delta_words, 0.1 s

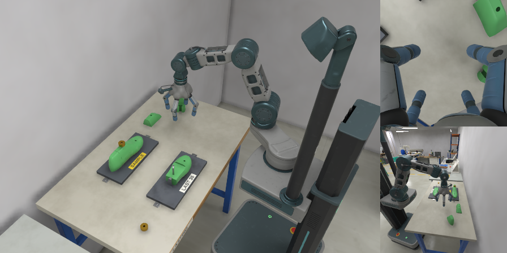R -22 1022 1300, 1 100 0, 36 0 93, 113, tips 0 -66 157, 66 0 157, 0 66 157, -66 0 157. Base. Camera 1149, 1 66 75, 100 -2 0

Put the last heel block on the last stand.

R left 3 down 1 away 64 cw 9 close 1t500500500i500500500m500500500r501500500
